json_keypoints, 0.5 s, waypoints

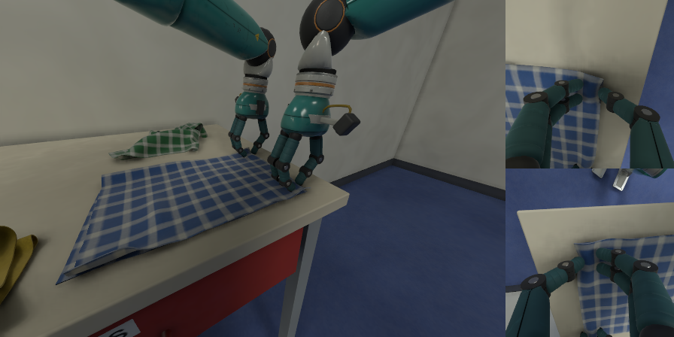R 471 -79 817, -5 10 -99, -49 86 11, 15, tips 0 -16 143, 12 16 145, -12 16 145. L 638 13 819, 0 12 -99, 50 -86 -10, 20, tips 0 20 145, 12 -17 147, -12 -17 147. Base. Head 0 26. Camera 192 0 976, 90 0 -44, 0 -100 0
{"right": {"points": [476.7, -90.2, 936.1, 479.3, -93.5, 814.9, 462.1, -63.6, 818.7], "thumb": [0.0, -15.5, 142.6], "index": [11.5, 16.3, 144.8], "middle": [-11.5, 16.3, 144.9]}, "left": {"points": [637.6, -0.8, 937.9, 647.7, -4.2, 816.7, 627.7, 30.4, 820.7], "thumb": [0.0, 20.2, 145.0], "index": [11.5, -16.9, 146.7], "middle": [-11.5, -17.4, 146.5]}, "base": [0.0, 0.0, 0.000], "head": [0.000, 0.451]}

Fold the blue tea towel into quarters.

{"right": {"points": [474.1, -84.6, 935.9, 472.9, -81.3, 815.5, 461.7, -61.8, 818.2], "thumb": [0.0, -9.2, 142.0], "index": [11.5, 10.1, 144.3], "middle": [-11.5, 9.7, 144.2]}, "left": {"points": [634.8, 4.2, 935.4, 640.0, 9.5, 815.0, 627.6, 31.0, 818.0], "thumb": [0.0, 13.3, 145.5], "index": [11.5, -7.6, 146.8], "middle": [-11.5, -8.0, 146.6]}}
